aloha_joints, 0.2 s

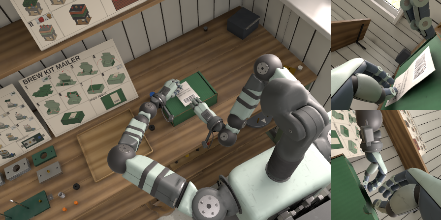R joints 107 -1 42 122 -21 106 -76, 482 37 956, 82 -5 -58, 56 29 77, 14, tips 12 26 104, 17 53 105, 3 53 106, -10 53 102. L joints 102 38 47 88 -23 -13 -83, 599 52 944, 31 -54 -78, -37 69 -62, 6, tips 13 -30 104, 18 -49 106, 4 -49 105, -11 -49 103. Torso joints 695. Base. Camera -107 309 2030, 50 -13 -85, -44 -89 -13
[1.780, 0.658, 0.816, 1.535, -0.402, -0.232, -1.454, 0.07, 0.013, -0.030, 0.104, 0.018, -0.049, 0.106, 0.004, -0.049, 0.105, -0.011, -0.049, 0.103, 1.862, -0.019, 0.740, 2.123, -0.369, 1.852, -1.326, 0.18, 0.012, 0.026, 0.104, 0.017, 0.053, 0.105, 0.003, 0.053, 0.106, -0.010, 0.053, 0.102, 0.695, 0.000, 0.000, 0.000]

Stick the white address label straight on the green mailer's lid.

[1.769, 0.654, 0.812, 1.527, -0.399, -0.235, -1.455, 0.28, 0.012, -0.012, 0.107, 0.018, -0.048, 0.106, 0.004, -0.049, 0.105, -0.011, -0.049, 0.103, 1.866, -0.010, 0.741, 2.124, -0.370, 1.843, -1.330, 0.18, 0.012, 0.026, 0.105, 0.017, 0.052, 0.105, 0.003, 0.053, 0.106, -0.010, 0.053, 0.102, 0.695, 0.000, 0.000, 0.000]
